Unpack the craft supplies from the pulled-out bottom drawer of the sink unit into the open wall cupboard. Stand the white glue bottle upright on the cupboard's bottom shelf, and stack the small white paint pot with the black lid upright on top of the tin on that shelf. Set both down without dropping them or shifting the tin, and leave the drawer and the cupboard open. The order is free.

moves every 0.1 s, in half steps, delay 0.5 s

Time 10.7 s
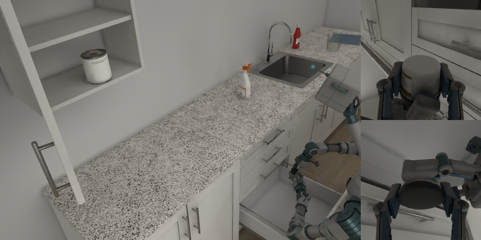C533 R654868631462592502494500400057e755824628 L655873632506500600400500506051e621859505

hold
hold
hold
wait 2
R500484500 L501494497
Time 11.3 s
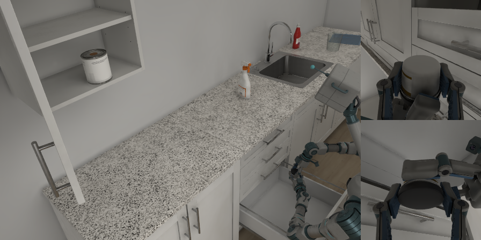C533 R654868631462592502494500400058e754824628 L655873632506500600400500506050e621858505

R500460500
R502446499 L501494497
R504446499501500497500
R527474504499500488474 L475484505500496500500
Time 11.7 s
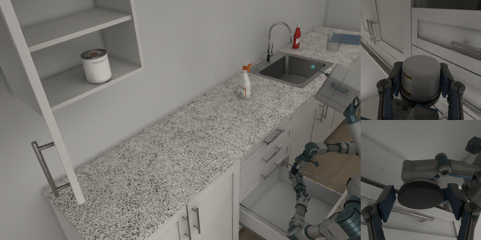C533 R654868631462592502494500400076e755824628 L655873632506500600400500506050e621858505

R562516509498502475500 L429464517500486500500
R582550514498502465500 L399450525500480500500e465468516
R586564519497504463500 L391446528500480500500e464462522
R572572524496506469500 L414458519500484500500e475472517
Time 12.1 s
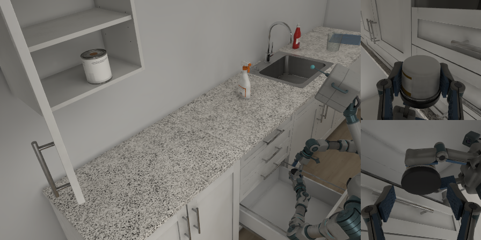C533 R654860631462592502494500400076e754822629 L655873632506500600400500506050e621858505

R549576530498506479500 L461478507e492488510
R528580534500508490500 L493492500502496499500e503500505
R516582538502510496500
R510582539502510499500
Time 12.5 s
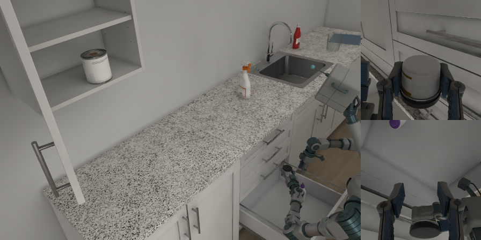C533 R668866634481598502492500400050e757819629 L639865637495500600400500495050e616855507

R508584540503510501500
R506564530503508501500
R503528512
hold
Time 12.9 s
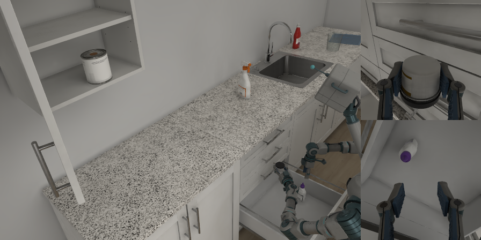C533 R677884641494600500487499401050e760822628 L631862639489500599401501489050e612851509

R499494498
hold
R500508500
R502530503499500503500e491510497
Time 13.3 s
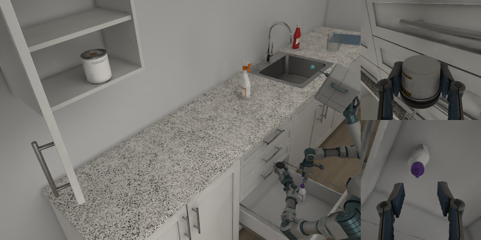C533 R679900649495600501480500402050e757829625 L631862639489500599401501489050e612851509

R504546502
R501548502501500502500
R500548500
R499546498
